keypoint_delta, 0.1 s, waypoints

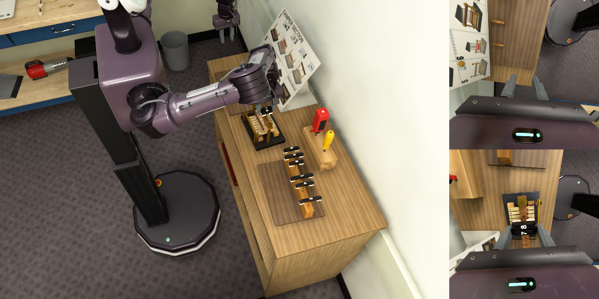R 122 1041 878, 0 100 1, -94 1 -33, 52. L -31 969 1239, 0 100 0, -95 0 -32, 33. Base. Camera 1229, -4 83 55, 100 4 0

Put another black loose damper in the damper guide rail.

R501501500511500503487500497 L500500500500501501500500500 B499500500
